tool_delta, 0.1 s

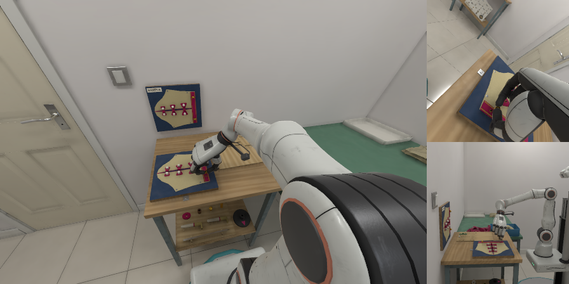R -34 506 446, -3 98 18, -98 1 -22, 0, tips 24 53 155, 26 81 157, 9 64 89, -14 61 80, -31 59 72. Base. Head -14 37. Camera 553, 0 60 80, 100 0 0

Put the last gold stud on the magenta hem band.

R503502507499501501500t502511494i502490495m500500501r499500500l501500500 B500500500
